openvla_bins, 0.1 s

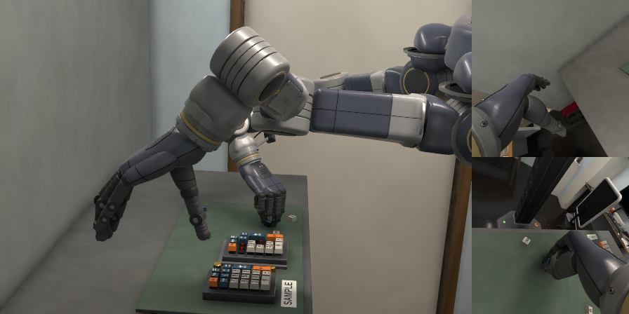R 78 148 1490, -2 95 30, 69 23 -68, 4, tips 15 32 124, 16 60 125, 6 44 73, -10 40 65, -21 39 59. L -99 88 786, -2 95 30, 99 5 -11, 96, tips 15 12 123, 21 -106 124, 4 -106 125, -13 -107 122, -28 -104 102. Base. Camera 607, 2 -95 -30

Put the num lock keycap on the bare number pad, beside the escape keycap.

127 124 124 128 132 129 4 128 128 128 128 128 128 128 128 128 128 128 127 128 129 127 128 128 128 128 128 128 255 128 128 128 128 128 128 128 128 128 128 128 128 128 128 128 128 128 128
